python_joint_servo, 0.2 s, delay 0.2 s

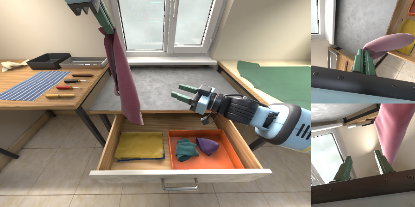R joints 104 57 -76 119 26 -8 52, 582 -92 364, 58 81 -6, -81 59 0, 55. L joints 169 29 -99 87 -79 83 -33, 598 130 570, 56 -8 -83, -83 0 -56, 3. Torso joints 259. Base. Head 0 43. Camera 241 0 611, 73 0 -68, 0 -100 0
right.servo_j([1.816, 0.987, -1.323, 2.075, 0.455, -0.145, 0.899])
right.gripper.move(0.055)
left.servo_j([2.953, 0.507, -1.720, 1.519, -1.384, 1.442, -0.579])
left.gripper.move(0.003)
torso.move(0.259)
base.move(0.000, 0.000, 0.000)
head.move(-0.001, 0.750)

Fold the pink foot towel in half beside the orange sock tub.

right.servo_j([1.818, 0.986, -1.325, 2.074, 0.456, -0.143, 0.899])
left.servo_j([2.952, 0.506, -1.720, 1.519, -1.385, 1.442, -0.582])
left.gripper.move(0.000)
base.move(0.001, 0.000, 0.000)
head.move(0.000, 0.751)
